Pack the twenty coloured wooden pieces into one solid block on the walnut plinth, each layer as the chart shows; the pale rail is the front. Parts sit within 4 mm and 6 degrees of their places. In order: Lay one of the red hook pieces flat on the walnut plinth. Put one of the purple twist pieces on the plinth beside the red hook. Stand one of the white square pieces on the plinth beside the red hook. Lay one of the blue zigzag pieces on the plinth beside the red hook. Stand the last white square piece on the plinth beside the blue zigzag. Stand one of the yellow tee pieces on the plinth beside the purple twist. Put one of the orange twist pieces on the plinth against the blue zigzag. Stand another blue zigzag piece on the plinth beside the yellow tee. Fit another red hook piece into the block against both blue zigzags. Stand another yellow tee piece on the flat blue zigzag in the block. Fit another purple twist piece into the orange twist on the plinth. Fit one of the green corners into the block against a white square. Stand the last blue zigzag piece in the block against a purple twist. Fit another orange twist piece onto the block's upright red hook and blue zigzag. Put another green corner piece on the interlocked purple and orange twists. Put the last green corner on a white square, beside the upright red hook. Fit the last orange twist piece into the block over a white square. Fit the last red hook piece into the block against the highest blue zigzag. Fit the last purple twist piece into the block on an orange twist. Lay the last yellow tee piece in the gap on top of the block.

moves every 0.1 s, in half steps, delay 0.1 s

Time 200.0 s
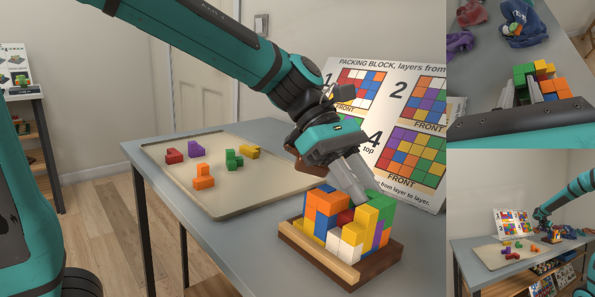C520 R555558348541564435416500446027

R490470512
R490460514502504498500
R487464521508512490500
R481476532515522481500
R470494548525536469500
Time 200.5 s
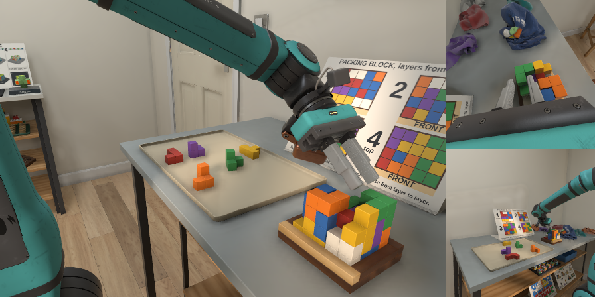C520 R553552351541565436414503449027

R462504563532548460500
R456510575536558453500
R453512579538564451500
R453512579538566449500
R451512582538568449500
